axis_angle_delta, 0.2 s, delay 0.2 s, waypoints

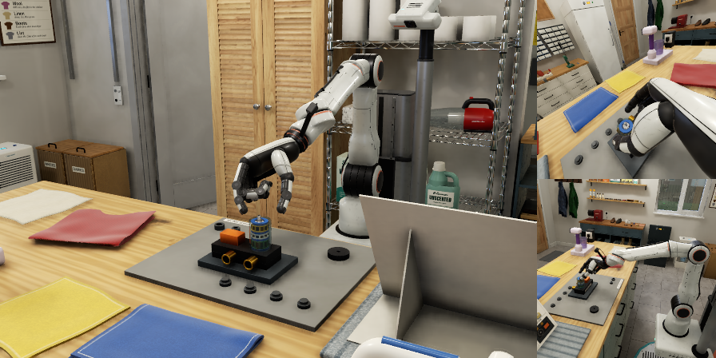R 707 -12 164, 64 34 -69, 47 -88 0, 41, tips 21 24 177, 22 109 178, 9 62 105, -14 57 94, -30 55 85. Base. Camera 1719 571 578, -84 -47 -29, -48 88 -2

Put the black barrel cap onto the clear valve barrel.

position: -3.3 3.0 1.6; rotation: -0.34 0.47 0.81 17.6; gripper: 4.0; thumb: 0.0 0.0 0.0; index: 0.0 0.0 0.0; middle: 0.0 0.0 0.0; ring: 0.0 0.0 -0.1; little: 0.1 0.0 -0.1
base: 0.0 -0.1 0.0
